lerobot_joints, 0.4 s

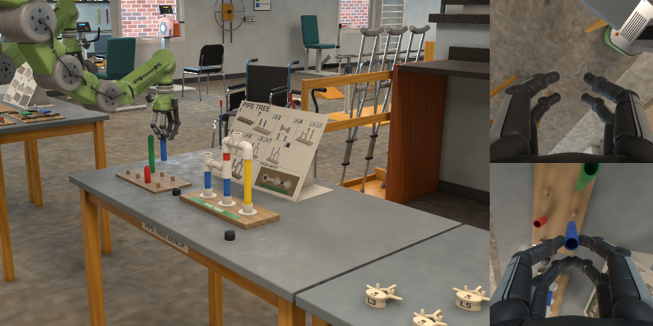R joints -16 32 17 62 125 142 128, 603 -45 1017, 1 0 -100, 97 22 1, 15, tips 18 -15 146, 18 16 146, -18 6 146, -18 -4 146. L joints 32 18 83 17 73 -162 69, 507 461 1186, 0 0 -100, -88 -47 0, 33, tips 18 25 146, 18 -25 147, -18 -24 147, -18 24 147. Torso joints 837. Base. Camera -532 -1754 1467, 64 73 -26, 75 -66 0
{"right_j1.pos": -16.1, "right_j2.pos": 32.1, "right_j3.pos": 16.7, "right_j4.pos": 61.6, "right_j5.pos": 124.9, "right_j6.pos": 141.8, "right_j7.pos": 127.9, "right_grip.pos": 12, "right_thumb_x.pos": 18.4, "right_thumb_y.pos": -15.0, "right_thumb_z.pos": 145.8, "right_index_x.pos": 18.4, "right_index_y.pos": 16.1, "right_index_z.pos": 145.9, "right_middle_x.pos": -18.4, "right_middle_y.pos": 5.6, "right_middle_z.pos": 146.0, "right_ring_x.pos": -18.4, "right_ring_y.pos": -4.5, "right_ring_z.pos": 146.3, "left_j1.pos": 31.9, "left_j2.pos": 18.0, "left_j3.pos": 82.5, "left_j4.pos": 17.3, "left_j5.pos": 72.7, "left_j6.pos": -162.0, "left_j7.pos": 68.6, "left_grip.pos": 26, "left_thumb_x.pos": 18.0, "left_thumb_y.pos": 24.7, "left_thumb_z.pos": 146.1, "left_index_x.pos": 18.4, "left_index_y.pos": -24.7, "left_index_z.pos": 146.6, "left_middle_x.pos": -18.4, "left_middle_y.pos": -24.4, "left_middle_z.pos": 146.7, "left_ring_x.pos": -18.4, "left_ring_y.pos": 24.2, "left_ring_z.pos": 146.7, "t1.pos": 837.0, "forward.pos": 0.0, "left.pos": 0.0, "turn_left.pos": 0.0}

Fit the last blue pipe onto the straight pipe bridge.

{"right_j1.pos": -9.4, "right_j2.pos": 23.6, "right_j3.pos": 39.8, "right_j4.pos": 54.9, "right_j5.pos": 106.0, "right_j6.pos": 163.7, "right_j7.pos": 102.3, "right_grip.pos": 0, "right_thumb_x.pos": 18.4, "right_thumb_y.pos": 0.6, "right_thumb_z.pos": 139.0, "right_index_x.pos": 18.4, "right_index_y.pos": -7.0, "right_index_z.pos": 135.5, "right_middle_x.pos": -18.4, "right_middle_y.pos": -18.3, "right_middle_z.pos": 132.6, "right_ring_x.pos": -18.4, "right_ring_y.pos": 20.0, "right_ring_z.pos": 131.8, "left_j1.pos": 31.9, "left_j2.pos": 18.0, "left_j3.pos": 82.5, "left_j4.pos": 17.3, "left_j5.pos": 72.7, "left_j6.pos": -162.0, "left_j7.pos": 68.5, "left_grip.pos": 26, "left_thumb_x.pos": 18.0, "left_thumb_y.pos": 24.9, "left_thumb_z.pos": 146.1, "left_index_x.pos": 18.4, "left_index_y.pos": -24.6, "left_index_z.pos": 146.6, "left_middle_x.pos": -18.4, "left_middle_y.pos": -24.5, "left_middle_z.pos": 146.7, "left_ring_x.pos": -18.4, "left_ring_y.pos": 24.3, "left_ring_z.pos": 146.6, "t1.pos": 837.0, "forward.pos": 0.0, "left.pos": 0.1, "turn_left.pos": 0.0}
